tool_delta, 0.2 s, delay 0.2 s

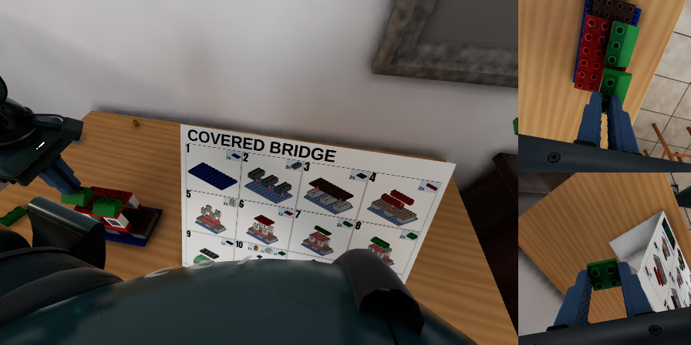R 342 181 228, 0 100 1, -52 1 -86, 31. L -361 356 265, -1 100 -1, -17 -1 -99, 8. Base. Head 22 50. Camera 513, 0 77 64, 100 0 0

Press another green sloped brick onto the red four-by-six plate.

R500500500500500500469 L500499515500500500492 B500500500 E500500
